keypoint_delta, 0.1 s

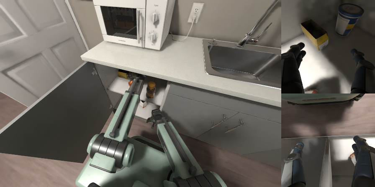R 135 867 347, 8 99 8, -93 4 37, 126, tips 0 -75 146, 12 74 147, -12 74 147. L -71 608 761, -34 58 74, 91 -1 42, 122, tips 0 70 146, 12 -69 146, -12 -69 146. Camera 1237, 0 77 64, 100 0 0

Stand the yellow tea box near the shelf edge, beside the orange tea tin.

R500500500 L504512528452506502481504452t500501500i500500500m500500500
